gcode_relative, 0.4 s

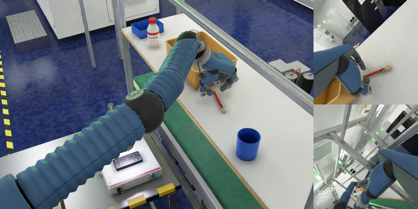R 614 -14 403, -17 98 -6, 98 18 13, 154, tips 26 -17 196, 37 167 199, 7 168 200, -22 168 194. L 883 751 29, -1 19 -98, -100 -1 1, 18, tips 29 -44 176, 31 -106 178, 10 -70 120, -18 -65 106. Camera 261 -196 885, 28 72 -63, 91 -40 -6

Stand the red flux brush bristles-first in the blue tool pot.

T1 G91 G1 X1.1 Y1.2 Z-0.4
T2 G91 G1 X7.6 Y3.5 Z-20.1 A-0.6 B-0.8 C0.6 S10.9
T2 M100 (thumb) 0.0 -2.2 -0.2
T2 M100 (index) 0.0 3.0 -0.3
